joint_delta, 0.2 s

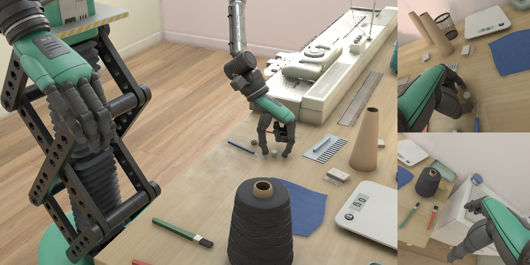R joints 86 90 -94 130 -126 56 -128, 420 -308 288, 0 0 -100, 100 0 0, 96, tips 15 -12 123, 21 106 124, 4 106 125, -13 107 122, -28 104 102. L joints 48 45 -90 89 8 -45 109, 486 172 15, 9 -24 -97, -94 -34 0, 18, tips 15 -24 124, 15 -69 126, 6 -43 74, -10 -40 66, -22 -39 59. Torso joints 331. Camera 897 -634 586, -54 68 -50, 79 61 -4

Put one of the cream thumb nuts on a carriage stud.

R500499500499501500500500 L498498500497498500501499t500498500i500501500m500500499r500500499l500500500
